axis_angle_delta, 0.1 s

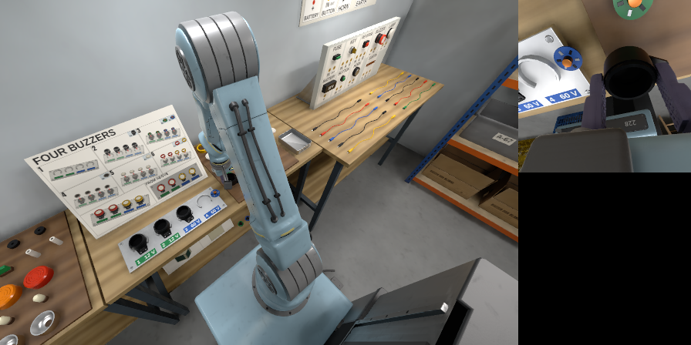R 431 -65 870, 0 0 -100, -14 -99 0, 45. Base. Camera -1 135 1466, 49 -41 -77, -65 -76 0

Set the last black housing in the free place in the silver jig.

position: 0.7 2.8 0.2; rotation: 0.00 0.00 -1.00 17.4; gripper: 4.0
base: 0.0 0.0 0.0
